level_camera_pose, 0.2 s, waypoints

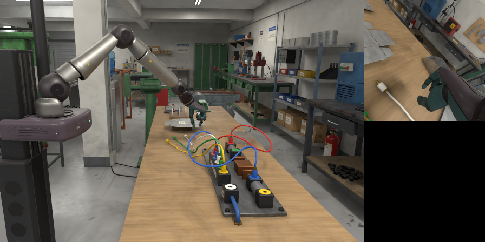R 82 348 1439, 1 100 6, 90 -3 43, 10, tips 15 29 125, 16 65 126, 6 44 74, -10 40 66, -22 39 59. Base. Camera 450, 0 22 97, 100 -1 0
R521587610501600506590497543010t500500500i500500500m500500500r500500500l500500500 B500500500

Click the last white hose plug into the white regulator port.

R513591620491593536596498529009t500500499m500500499
